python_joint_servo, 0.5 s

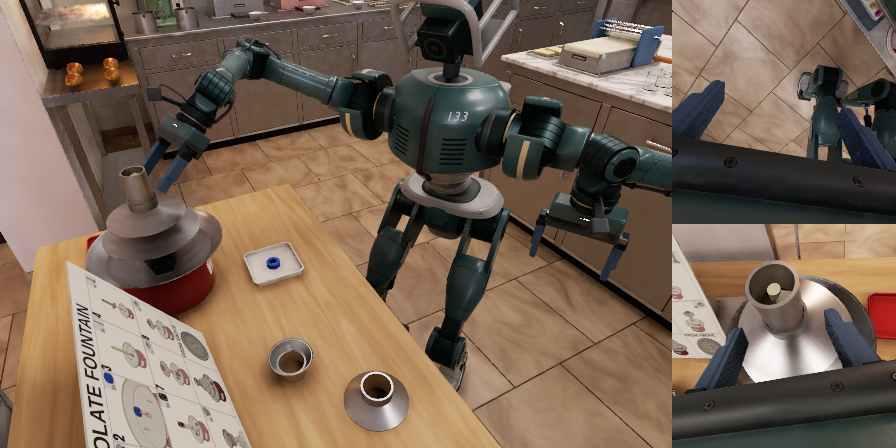R joints 131 55 -121 95 -108 61 58, 613 -355 274, 74 -18 -64, -24 -97 0, 76. L joints 147 93 -124 133 -76 108 -137, 279 359 151, 0 0 -100, 0 -100 0, 110. Torso joints 291. Base. Camera 1003 349 668, -66 -47 -58, -56 83 -2
right.servo_j([2.295, 0.957, -2.110, 1.662, -1.881, 1.070, 1.017])
right.gripper.move(0.076)
left.servo_j([2.566, 1.627, -2.166, 2.327, -1.325, 1.887, -2.386])
left.gripper.move(0.110)
torso.move(0.291)
base.move(0.000, 0.000, 0.000)

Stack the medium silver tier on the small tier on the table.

right.servo_j([2.214, 0.916, -2.112, 1.573, -1.899, 0.998, 1.008])
